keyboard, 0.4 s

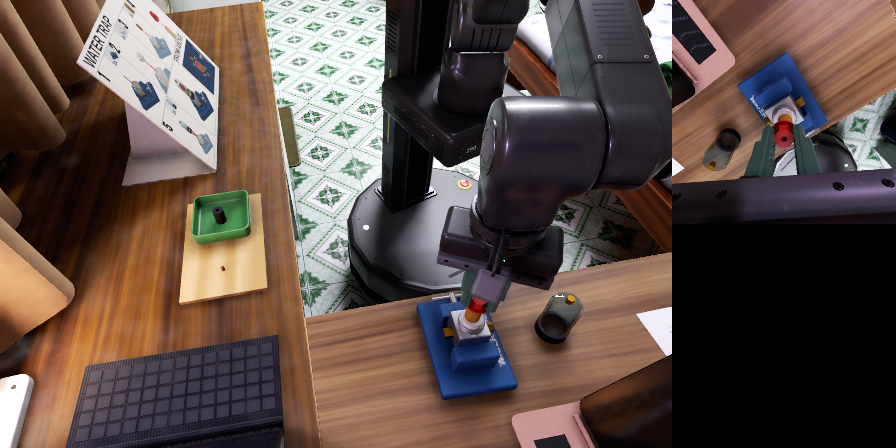R 144 451 272, 0 100 0, -94 0 34, 18. Camera 1335, -5 75 66, 100 6 0

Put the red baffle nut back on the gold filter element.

> f1 w1 e9 x18
